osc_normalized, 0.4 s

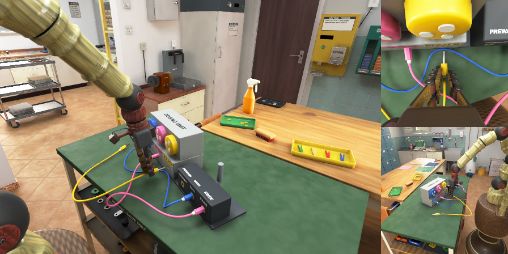R 438 129 55, 15 -2 -99, -17 -98 -1, 14. Base. Camera 130 -455 531, 58 69 -43, 76 -64 1

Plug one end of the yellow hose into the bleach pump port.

[0.081, -0.013, -0.001, 0.006, -0.010, 0.000, 1.00, 0.000, 0.000, 0.000]
